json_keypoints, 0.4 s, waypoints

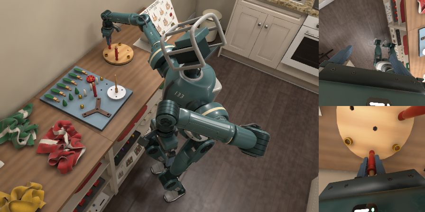R 190 -785 84, 0 0 -100, 59 81 0, 19. L 333 303 449, 0 0 -100, 0 -100 0, 110. Base. Camera 581 668 1232, -32 -54 -78, -90 43 8
{"right": {"points": [190.2, -784.9, 204.3, 178.9, -800.8, 84.3, 202.0, -769.2, 84.3]}, "left": {"points": [333.0, 303.3, 568.5, 333.1, 238.3, 448.5, 333.0, 368.3, 448.5]}, "base": [0.0, 0.0, 0.000]}

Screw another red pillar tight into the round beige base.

{"right": {"points": [190.1, -785.1, 204.3, 193.4, -811.9, 84.3, 187.4, -758.1, 84.3]}, "left": {"points": [333.3, 303.2, 568.4, 333.3, 238.3, 448.4, 333.2, 368.3, 448.4]}, "base": [-0.1, 0.0, 0.000]}
